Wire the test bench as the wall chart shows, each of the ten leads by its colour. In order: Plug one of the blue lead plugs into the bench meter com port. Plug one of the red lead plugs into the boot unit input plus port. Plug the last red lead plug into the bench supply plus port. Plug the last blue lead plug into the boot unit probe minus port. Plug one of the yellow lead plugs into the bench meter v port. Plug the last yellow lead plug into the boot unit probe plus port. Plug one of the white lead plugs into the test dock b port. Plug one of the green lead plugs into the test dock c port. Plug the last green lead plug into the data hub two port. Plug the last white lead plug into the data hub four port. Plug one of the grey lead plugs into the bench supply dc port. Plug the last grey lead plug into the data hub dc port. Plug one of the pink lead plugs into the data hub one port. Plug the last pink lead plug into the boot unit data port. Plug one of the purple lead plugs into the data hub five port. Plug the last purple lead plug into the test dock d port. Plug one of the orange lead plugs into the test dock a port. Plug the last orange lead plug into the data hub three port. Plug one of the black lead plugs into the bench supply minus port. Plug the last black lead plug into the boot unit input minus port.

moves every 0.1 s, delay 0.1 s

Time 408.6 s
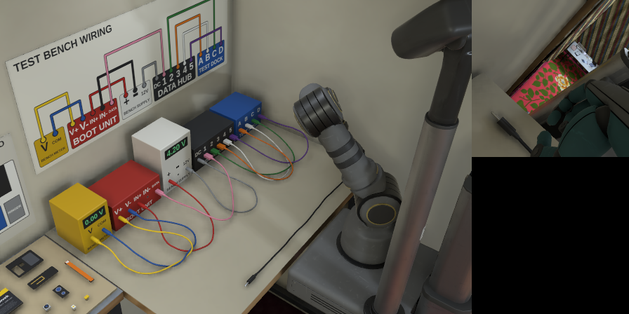C537 R589739553499600508580505440004t515528591i515552591m505536562e551656494

R501511504500502500500
R503521507500504500500
R504530509500505500500
R504533508500504500500
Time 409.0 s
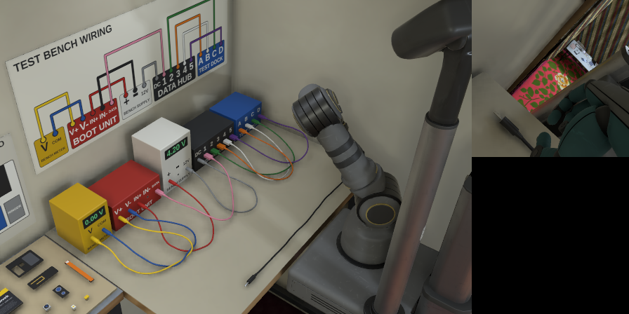C537 R589743554499600507578505438006t515526591i515553591m505536562e549659499

R502529506
R501523503
R501514501
hold
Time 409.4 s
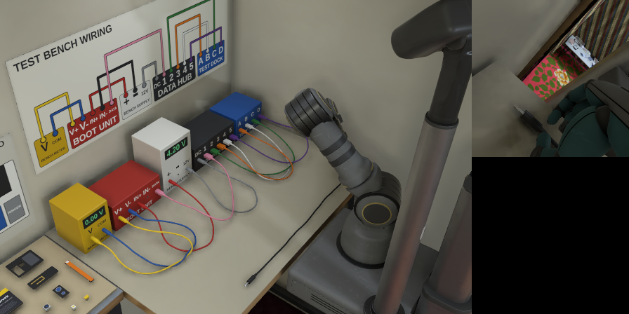C537 R590751555499600507577505436006t515526591i515553591m505536562e547662503

hold
hold
Rt500503500i500498501
Rt500506500i500496501
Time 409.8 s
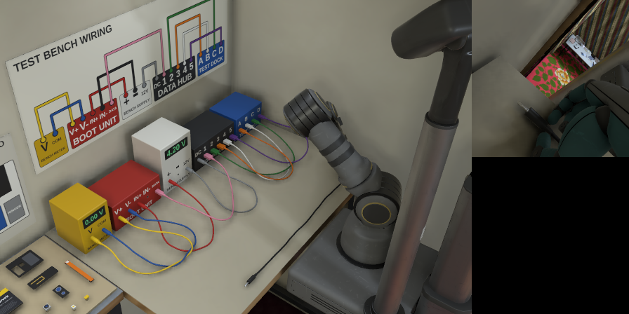C537 R590752555499600508576505436005t515526591i515552591m505536562e546663504

hold
R499501501i500496501
Rt500503500i501496501
Rt500498500i501496501
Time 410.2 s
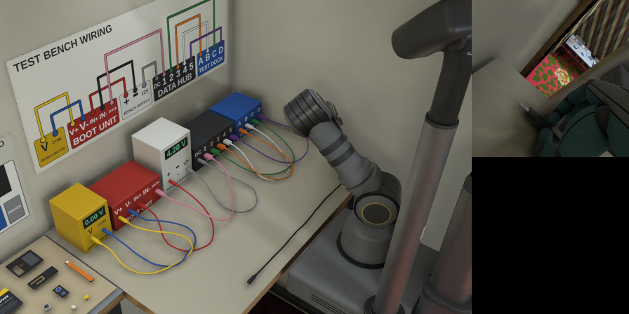C537 R591752555499600508576505436000t515531591i516548592m505536562e546663504

Rt501503497i501496498
Rt502513491i502489492m500500498
Rt503521485i504483486m500500497
Rt503522485i504481485
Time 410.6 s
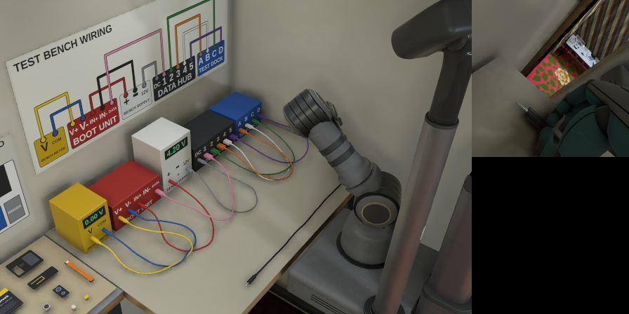C537 R590752555499600508576505436000t515533589i516545590m505536561e546663504

Rm500500497
hold
Rm500500497
Rt504521485i505480485
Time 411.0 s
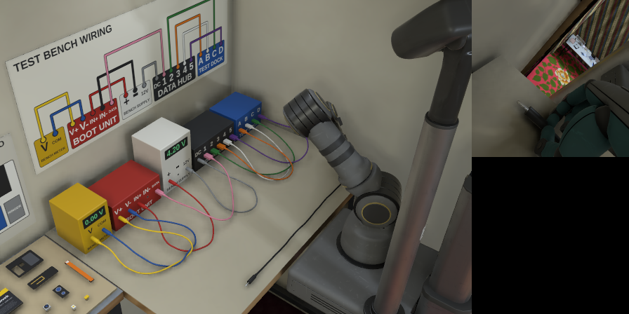C537 R590752555499600508576506436000t515534589i516545590m506536558e546663504

R500499500
R500494500m500500497
R498486500
R491473498500497500500
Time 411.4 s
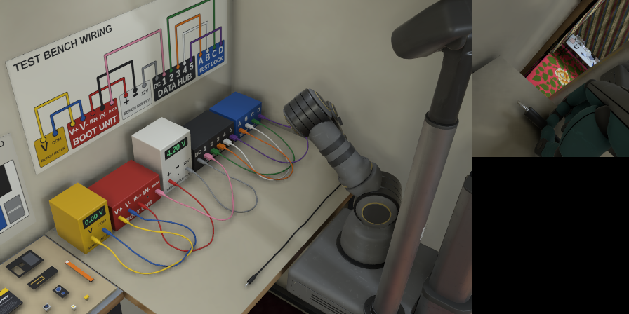C537 R590751555499600508576505436000t515534590i516545591m506537554e547662503

R482461496500492500500t504522484i505479483m500501499
R467450492500485499500
R453442489499479499500
R442440486499475499500
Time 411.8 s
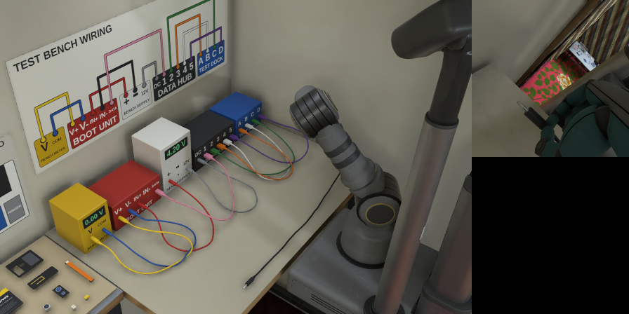C537 R582738554499600508584506445000t514534590i516545592m506537553e550656492

R435440484499472499500
R430445483499470499500
R426449481499468499500
R422458480499465498500
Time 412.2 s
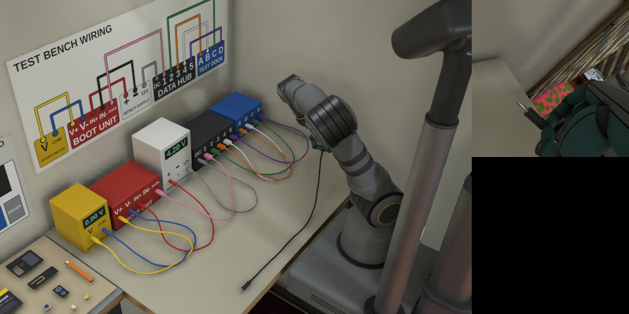C537 R565722549498600507595504469000t514534590i516545592m506537553e555652480

R418466479500463498500
R415479479500462499500
R413490478500462499500
R413504478500462499500
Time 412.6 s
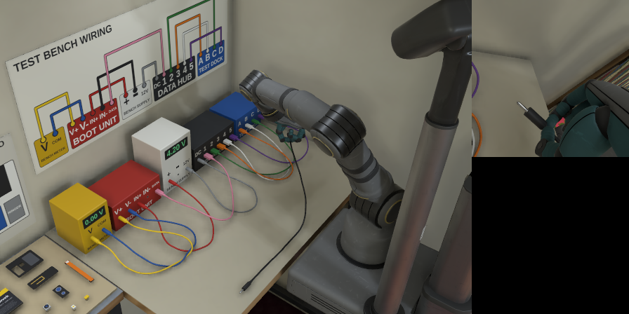C537 R537712542497600506599502512000t514534590i516545592m506537553e557653470

R413516478500462499500
R416528479500463500500
R419538480500464500500
R424548482500466500500
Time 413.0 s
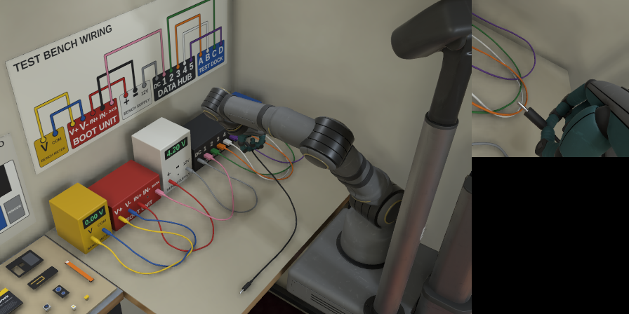C537 R514717536496600505590501544000t514534590i516545592m506537553e552657467

R429554483500468500500
R438553485500472501500
R450546488500477501500
R467531493500485501500
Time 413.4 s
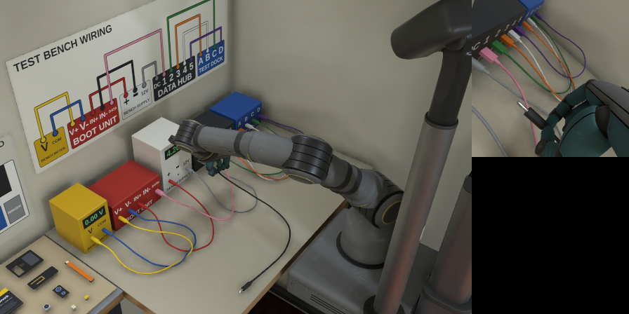C537 R491733530496600504569500573000t514534590i516545592m506537553e541668465

R482518497
hold
hold
hold
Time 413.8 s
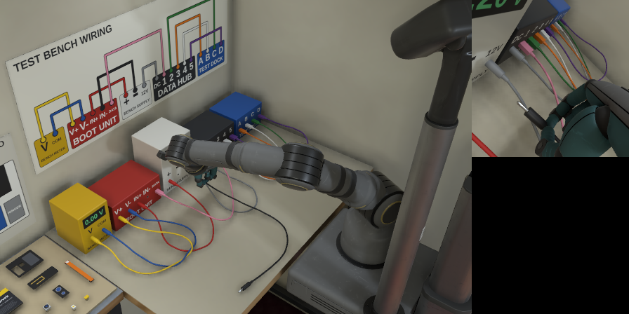C537 R487738529495600504563500577000t514534590i516545592m506537553e539670465

hold
hold
hold
R500499501
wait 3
R495504506499500499500
R489508511498500498500
R480513517498501497500
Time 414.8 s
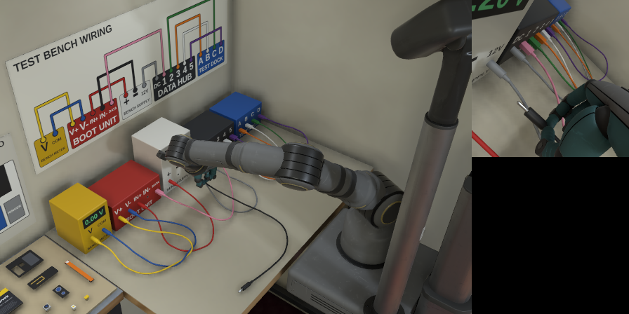C537 R486738529495600504563500577000t514534590i516545592m506537553e538672466

R475516521497501497500
R477514519
R482510516
R488504511
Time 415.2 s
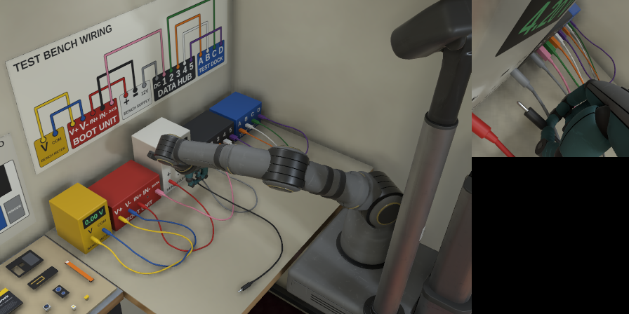C537 R479742534498600501564500577000t514534590i516545592m506537553e531680474

R491501508
R494500506500500500500
R495499505
R496499504
